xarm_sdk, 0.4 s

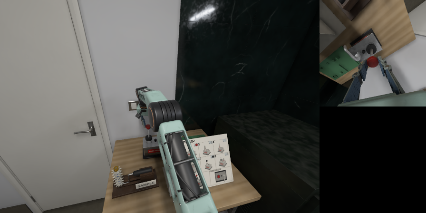R 734 41 264, 23 -10 -97, 38 92 -1, 38. Base. Camera 10 115 755, 88 -20 -43, -22 -98 0
arm.set_servo_cartesian([734.5, 41.1, 264.0, -179.7, 14.8, 157.6])
arm.set_gripper_position(234)
base.move(0.0, 0.0, 0.0)

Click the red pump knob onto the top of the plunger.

arm.set_servo_cartesian([733.7, 41.1, 261.1, -179.8, 14.8, 157.6])
arm.set_gripper_position(174)
base.move(0.0, -0.1, 0.0)
